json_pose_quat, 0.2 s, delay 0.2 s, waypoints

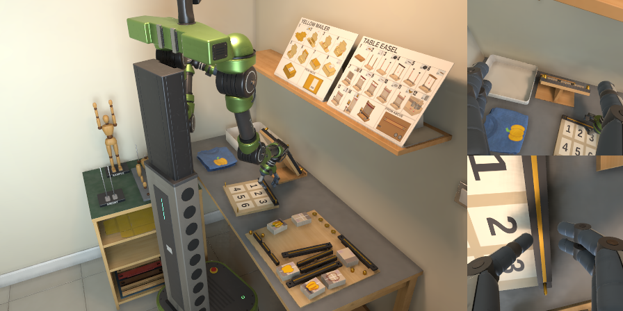R 446 -31 63, 13 3 -99, 92 -37 11, 30, tips 0 -23 145, 12 23 147, -12 23 147. L 475 325 580, 81 -18 -55, -14 -98 11, 126, tips 0 75 145, 12 -74 147, -12 -74 147. Base. Camera -790 -1274 1268, 54 68 -50, 77 -64 -3
{"right": {"position": [0.446, -0.031, 0.063], "rotation": [0.023, 0.827, 0.559, 0.061], "gripper": 0.030, "thumb": [0.000, -0.023, 0.145], "index": [0.012, 0.023, 0.147], "middle": [-0.012, 0.023, 0.147]}, "left": {"position": [0.475, 0.325, 0.580], "rotation": [0.083, 0.880, -0.038, 0.467], "gripper": 0.126, "thumb": [0.000, 0.075, 0.145], "index": [0.012, -0.074, 0.147], "middle": [-0.012, -0.074, 0.147]}, "base": [0.000, 0.000, 0.000]}

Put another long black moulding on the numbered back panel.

{"right": {"position": [0.421, -0.144, 0.087], "rotation": [0.104, 0.703, 0.659, 0.248], "gripper": 0.033, "thumb": [0.000, -0.025, 0.146], "index": [0.012, 0.024, 0.147], "middle": [-0.012, 0.024, 0.147]}, "left": {"position": [0.474, 0.324, 0.581], "rotation": [0.082, 0.880, -0.037, 0.467]}}
